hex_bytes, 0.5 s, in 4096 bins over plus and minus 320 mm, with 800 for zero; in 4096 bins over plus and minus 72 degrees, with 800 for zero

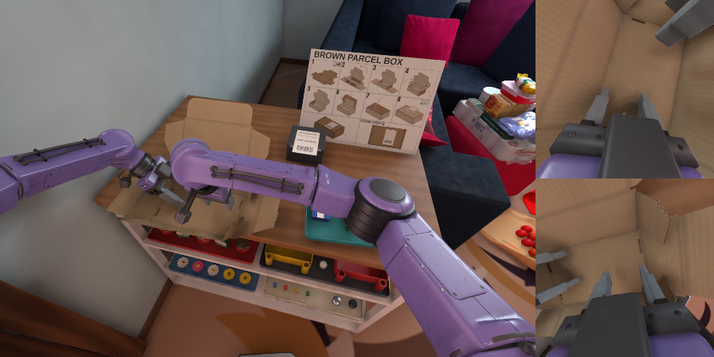R -129 514 379, 5 96 27, 97 2 -25, 52. L -248 559 439, 59 81 -6, -11 0 -99, 52. Base. Head -2 48. Camera 1379, 0 74 67, 100 0 0

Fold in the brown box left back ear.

7E97DB8F27EA7FB7FA73B80080080080080080070B800800800800800
